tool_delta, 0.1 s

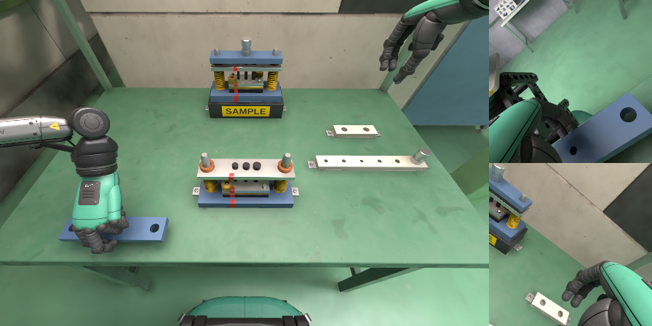R 291 198 387, 0 100 0, 2 0 100, 30, tips 15 25 125, 23 69 125, 6 69 125, -10 40 66, -22 39 59. L -272 419 159, 0 100 0, 0 0 100, 43, tips 15 -18 124, 25 -76 125, 6 -76 125, -9 -40 59, -21 -40 54. Base. Head 0 44. Camera 465, 0 78 62, 100 0 0

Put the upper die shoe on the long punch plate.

R498499500500500500500t500499500i500499500m500499500r500500500l500500500 L455502462500500500485t505452479i497527492m499526490r500499498l500499498 B500500500
